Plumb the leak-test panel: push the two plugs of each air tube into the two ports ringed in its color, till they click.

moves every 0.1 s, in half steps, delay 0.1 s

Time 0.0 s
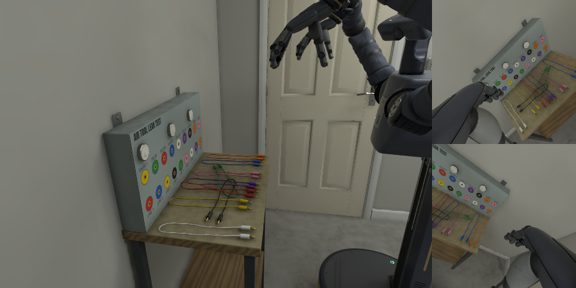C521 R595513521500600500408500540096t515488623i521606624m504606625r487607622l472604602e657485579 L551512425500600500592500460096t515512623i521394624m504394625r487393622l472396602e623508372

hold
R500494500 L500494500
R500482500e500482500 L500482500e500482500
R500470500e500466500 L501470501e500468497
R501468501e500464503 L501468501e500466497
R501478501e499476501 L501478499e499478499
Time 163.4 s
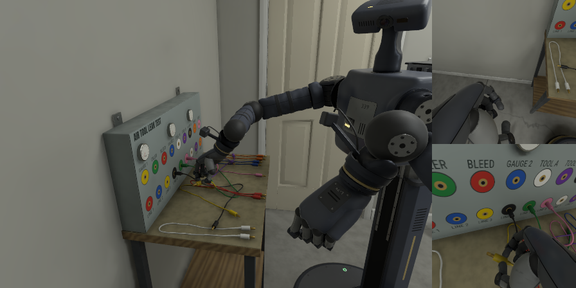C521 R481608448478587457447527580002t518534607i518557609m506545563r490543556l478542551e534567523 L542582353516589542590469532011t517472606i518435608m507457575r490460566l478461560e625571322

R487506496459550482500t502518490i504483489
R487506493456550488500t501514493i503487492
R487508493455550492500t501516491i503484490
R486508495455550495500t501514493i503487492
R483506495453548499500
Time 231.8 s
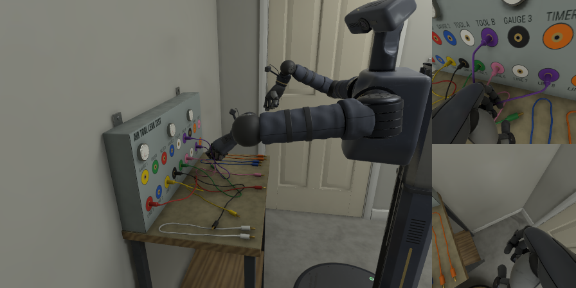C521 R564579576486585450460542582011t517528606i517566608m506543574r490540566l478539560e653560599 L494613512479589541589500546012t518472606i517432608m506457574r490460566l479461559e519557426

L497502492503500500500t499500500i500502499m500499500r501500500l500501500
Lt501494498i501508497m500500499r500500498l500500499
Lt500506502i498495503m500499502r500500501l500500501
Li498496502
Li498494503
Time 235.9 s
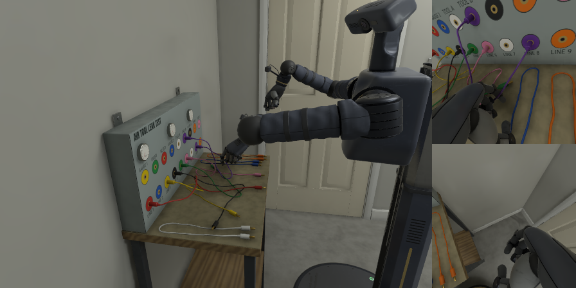C521 R564579576486585450460542582011t517528606i517566608m506543574r490540566l478539560e653560599 L511622521487596525589500546022t518472606i521413624m506456574r490460566l479461559e524561443

Li501495501
Li500495501
Li501481496
Li501481496
Li501483496
Li501491497
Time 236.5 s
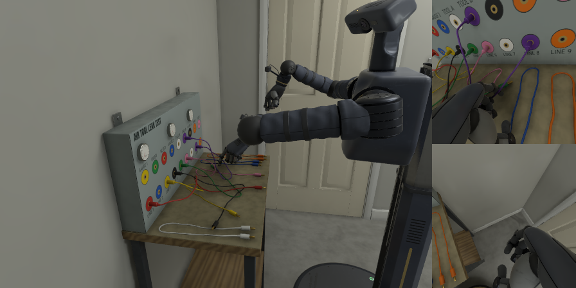C521 R564579576486585450460542582011t517528606i517566608m506543574r490540566l478539560e653560599 L511622521487596525589500546033t518471606i522390622m506456574r490460566l479461559e524561444

Li501492497
Li501493497
hold
Li500497498
Li500498499
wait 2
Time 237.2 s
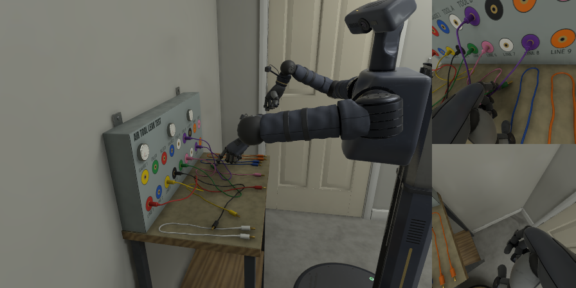C521 R564579576486585450460542582011t517528606i517566608m506543574r490540566l478539560e653560599 L511622521487596525589500546039t518471606i523380617m506456574r490460566l479461559e524561444

L497488500
L493478499
L489466494e493474493
L486458495
L483454495
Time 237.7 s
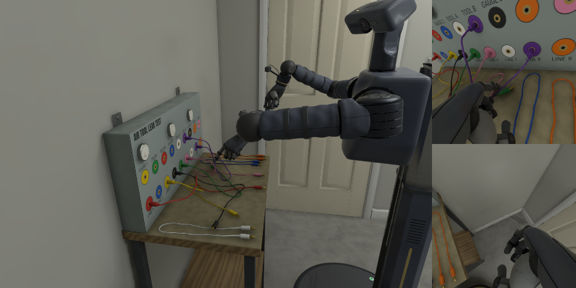C521 R564579576486585450460542582011t517528606i517566608m506543574r490540566l478539560e653560599 L508615520487596525589500546039t518471606i523380617m506456574r490460566l479461559e523557442

L482456493
L483462495
L487472496
L493486496
hold
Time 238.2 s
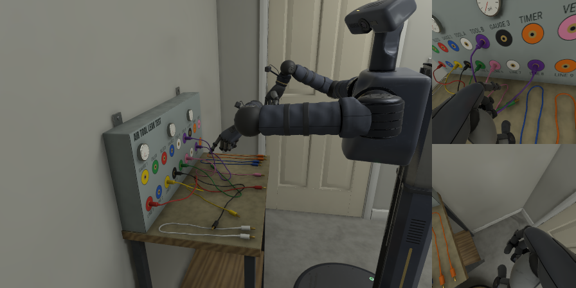C521 R564579576486585450460542582011t517528606i517566608m506543574r490540566l478539560e653560599 L505607519487596525589500546039t518471606i523380617m506456574r490460566l479461559e522552440

L500500500
hold
L499500499i492525508
L490498490501500501500i492533504
L476496479506500503500i494529500
L454496461509502506500i499518488e485492444
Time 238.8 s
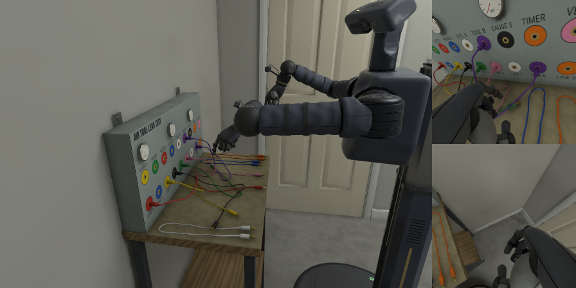C521 R565579576486585450460542582011t517528606i517566608m506543574r490540566l478539560e653560599 L502606517486595526589500546023t518471606i515411622m506456574r490460566l479461559e521552437

L436500448513502507500i501513485e483494425
L427522463510502504500i501511489e491510446
L431548485506502503500t499503500i501510495e498522479
L446550501t499505500i501510499
L466538506501500501500t499502500i500502499
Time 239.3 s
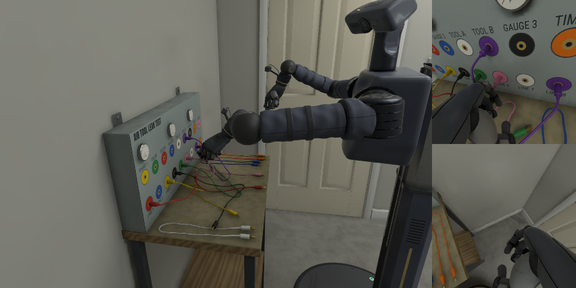C521 R564579576486585450460542582011t517528606i517566608m506543574r490540566l478539560e653560599 L485614510483593533589500545016t517474606i517429608m506456574r490460566l479461559e519555426

L484520504t501489496i502510495m500500498r500500498l500500498
Lt501497500i501503500m500500501r500499500l501500500
Lt500499500i500503500m500500501r500499500
Lt501491497i502511497m500500499r500500499l500500499
Lt502479490i504521489m500500497r500500497l500500497
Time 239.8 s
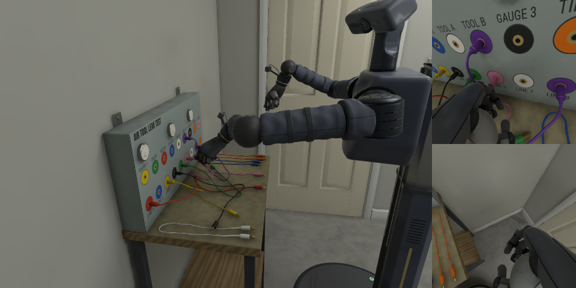C521 R565579576486585450460542582011t517528606i517566608m506543574r490540566l478539560e653560599 L483616510482593533589501545008t517469605i518436606m506457574r490459566l479461559e519556427

L500506500m500500497
L500516500499496496500t499511504i498490505m500500502r500500502l500500502
L504528501494492494500l500500502
L516536507493490493500m500500504r500500503
L524536512494492494500i499495502r500500502l500500501
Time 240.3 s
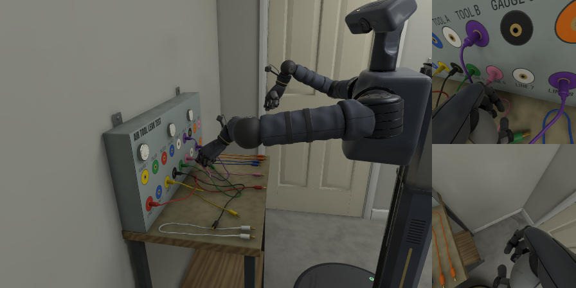C521 R564579576486585450460542582011t517528606i517566608m506543574r490540566l478539560e653560599 L484621511484594529587500549009t517470606i518436607m506457574r490460566l478461559e520559431

L531526517497494497500
L533514518499498499500m500500499r499500500
L524514512r500500499
L511520506
L503518503t500500501e503506508
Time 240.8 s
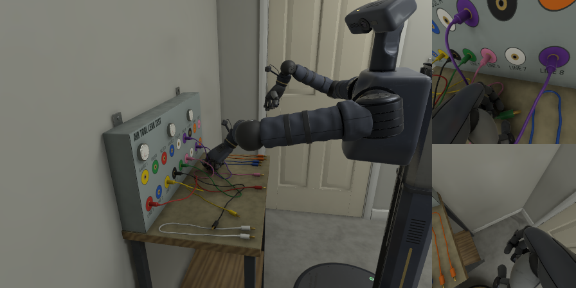C521 R565579576486585450460542582011t517528606i517566608m506543574r490540566l478539560e653560599 L491627514485595527586499551011t517472606i518435608m506457574r490460566l478461559e522563436

L501512501e501500504
L501508501
hold
Lt500501501
hold
Lt500497501i500503501
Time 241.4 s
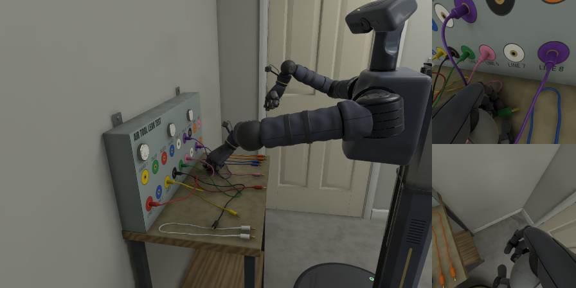C521 R565579576486585450460542582011t517528606i517566608m506543574r490540566l478539560e653560599 L491628514485595527586499551010t518471606i518435607m506457574r490460566l478461559e522563436

Lt500496501i500504501
L500510500
L500510500t500497500i501505500
Li501505500
hold
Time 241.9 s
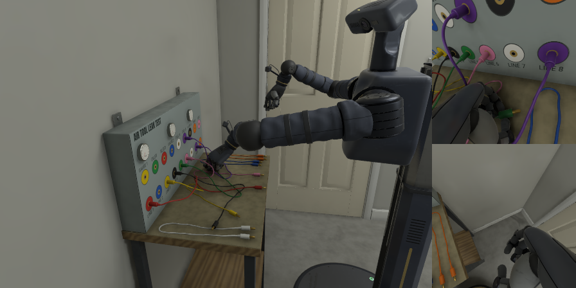C521 R565579576486585450460542582011t517528606i517566608m506543574r490540566l478539560e653560599 L491628514484595527586499551004t518467606i518440607m506457574r490460566l478461559e522563436

Lt500502500i499500500
Lt500491496i501509496m500500499r500500498l501500499
Lt502482490i504517489m500500497r500500497l501500497
Lt503475485i505522485
L500504500m500500497r500500497
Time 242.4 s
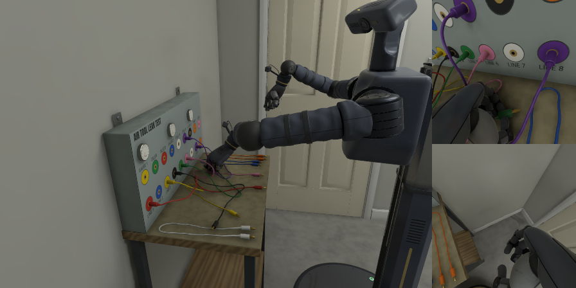C521 R565579576486585450460542582011t517528606i517566608m506543574r490540566l478539560e653560599 L491628515485595527586499551000t518465605i519443606m506457572r490460564l479461557e522563436

L500488497503498497500m500500497r500500497l501499498
L497466492506494494500i505521487m500500497l501499498
L491438472511486489500t502478486m500500497r500500497l501499498
L487422445518480481500t502482490i504518490m500500497l500500498e479462430
L482424418524476478500t501486492i503515492m500500497r500500497l500500498
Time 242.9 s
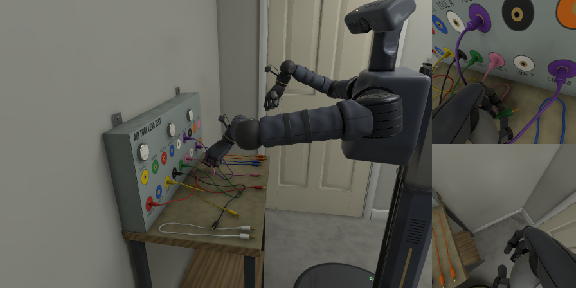C521 R564580576486585450460542582011t517528606i517566608m506543574r490540566l478539560e653560599 L490617509490593534580487559000t518464605i518442607m506457567r490460560l479460554e520558428

L479434407525474477500t501485492m500500497l500500498
L484462437517482486500t502482490i504518489m500500497r500499497l500499498
L494488477506494494500t502480488i504520487m500499498
Ll500499499
Lt501485491i503516490m500499498r499499499l500499499
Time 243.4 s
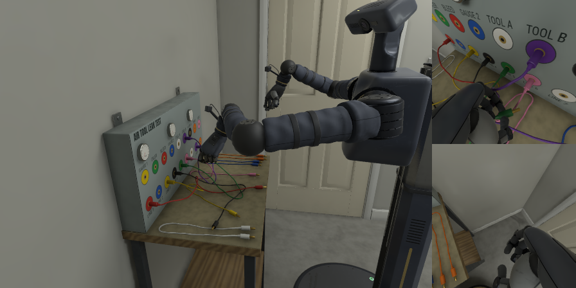C521 R564579576486585450460542582011t517528606i517566608m506543574r490540566l478539560e653561599 L487608496495589544570471565000t518464606i519442608m506456563r490459557l479459551e518556412

Lt501489494i502513493m500499498
Lm500499499r499499499l500499499
Lr500498499
L499500499
hold
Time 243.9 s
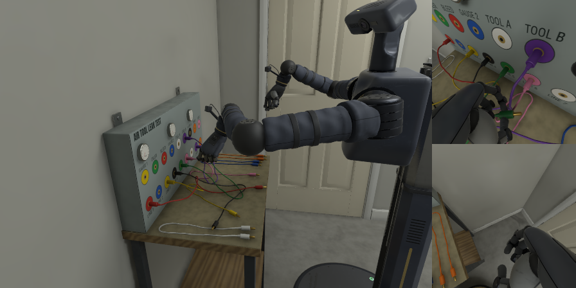C521 R564579576486585450460542582011t517528606i517566608m506543574r490540566l478539560e653561599 L487608496495590544570472565001t517465606i524443608m506455562r490457555l478458550e518556412

hold
hold
L491478449514486491500
L479456398527474484500e513488387
L473450376532468481500t504485492i498514492m500500501l500500501e525486365
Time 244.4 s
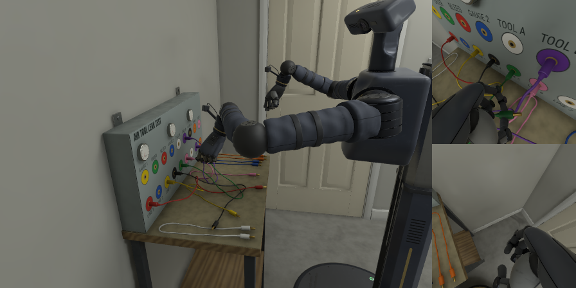C521 R564580577486585449460542582011t517528606i517566608m506543574r490540566l478539560e653560599 L485603486495585552561461569001t517465606i524443608m506455562r490457555l478458550e520555400

L473456376534468480500t504482490i498516490e538494369
L472464380535468481500t504486492i499513492e548496376
L473470390534470485500t502487493i501512493
L484482431520480491500
L494492477
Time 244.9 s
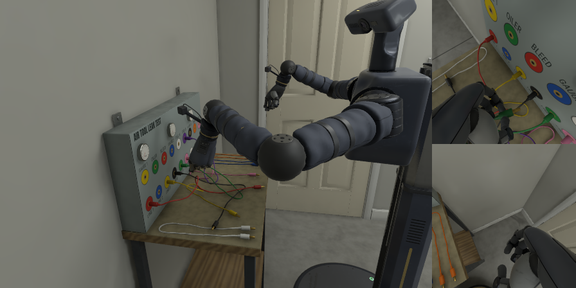C521 R564579576486585450460542582011t517528606i517566608m506543574r490540566l478539560e653560599 L478593458489568573535434567001t519465606i521443608m506455563r490457555l478458551e531554371

hold
L499500504500500500500
hold
L501500499
hold
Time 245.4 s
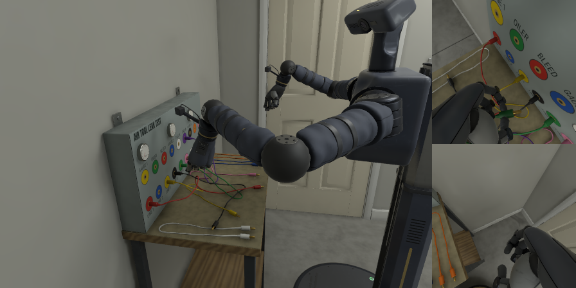C521 R564579576486585450460542582011t517528606i517566608m506543574r490540566l478539560e653560599 L478593458489568573535434566001t518465606i522443608m506455563r490457555l478458551e531554371

hold
hold
L501502504
hold
hold
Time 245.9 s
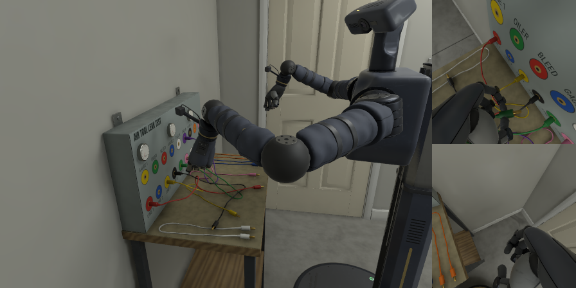C521 R564579576486585450460542582011t517528606i517566608m506543574r490540566l478539560e653560599 L478594458489568573535434567001t518465606i522443608m506455563r490457555l478458551e531554371

hold
L484486448516486496500
L465476399532470490500
L446474392538464490500t503485492i499515491
L435480417535468492500t503487493i499513492
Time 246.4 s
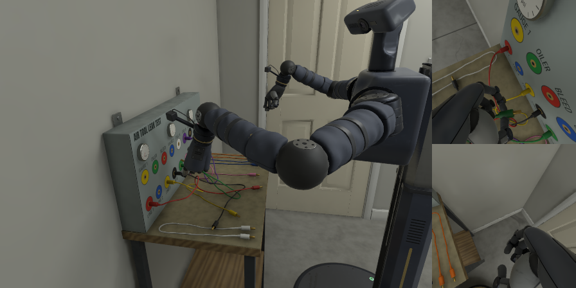C521 R565579576486585450460542582011t517528606i517566608m506543574r490540566l478539560e653560599 L471589443478554581520421558001t518465606i522443608m506455563r490457555l478458551e539553360

L440490458524478495500t503486493
L456496491514488497500t503484491i502516490
L476498502506494500500i503515491
Lt501488494i502512494m500500499l501500500
Li502512493
